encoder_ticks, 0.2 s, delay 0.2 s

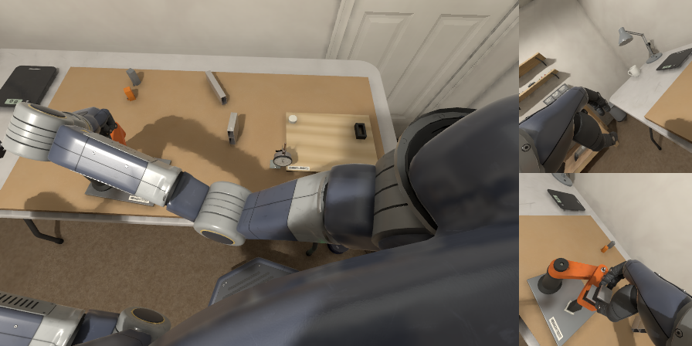R joints -49 53 3 58 -34 -86 48, 549 153 214, 4 -2 -100, 99 -14 5, 23, tips 15 27 124, 24 65 125, 6 65 125, -10 43 56, -22 42 51. L joints -3 11 46 112 5 -53 -13, 471 486 231, 42 29 -86, -71 -50 -51, 40, tips 15 -19 125, 24 -74 125, 6 -74 126, -10 -40 66, -21 -39 59. Torso joints 620. Base. Head -27 63. Camera 90 -27 707, 40 -21 -89, -46 -89 0
1495,2654,2088,2705,1657,1074,2598,23,15,27,124,24,65,125,6,65,125,-10,43,56,-22,42,51,2019,2176,2567,3318,2102,1447,1899,40,15,-19,125,24,-74,125,6,-74,126,-10,-40,66,-21,-39,59,620,0,0,2048,1738,2765

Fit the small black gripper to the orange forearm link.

1495,2653,2088,2699,1657,1080,2602,8,17,46,119,23,57,122,5,54,120,-10,43,56,-21,41,52,2019,2176,2567,3317,2102,1447,1899,41,15,-20,125,24,-74,125,6,-74,126,-10,-40,66,-22,-39,59,620,0,0,2048,1739,2765
